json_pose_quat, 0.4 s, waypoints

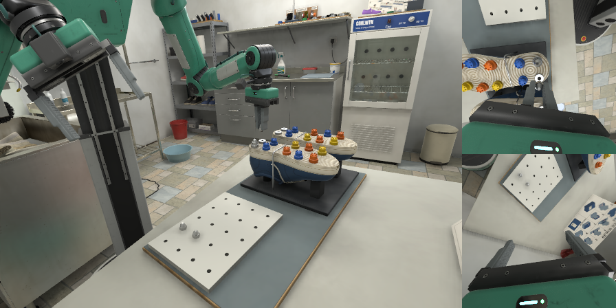R 517 13 365, 31 36 -88, 15 90 42, 110. L 301 459 209, 0 -1 -100, -100 -10 0, 16. Base. Camera 952 9 439, -82 42 -38, 48 88 -7
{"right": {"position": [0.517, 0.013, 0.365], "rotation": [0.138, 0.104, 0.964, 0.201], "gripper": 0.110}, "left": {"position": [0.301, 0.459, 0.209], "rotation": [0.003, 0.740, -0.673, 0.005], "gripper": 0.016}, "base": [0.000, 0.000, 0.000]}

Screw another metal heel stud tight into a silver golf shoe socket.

{"left": {"position": [0.300, 0.463, 0.179], "rotation": [0.003, 0.741, -0.671, 0.005], "gripper": 0.000}}
